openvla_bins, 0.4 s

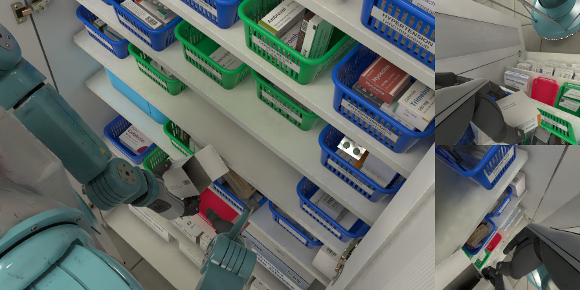R -2 140 1032, -43 -44 78, 53 57 62, 10, tips 15 30 124, 15 64 126, 7 44 74. L -77 73 1082, 24 -42 88, -55 -80 -23, 63, tips 15 -6 124, 21 -84 125, 5 -85 125. Camera 1956, 4 -51 -86

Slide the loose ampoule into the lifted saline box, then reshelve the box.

128 128 128 128 128 128 25 128 128 128 128 128 128 128 128 128 124 113 118 114 160 110 129 129 128 128 128 128 128 127 128 128
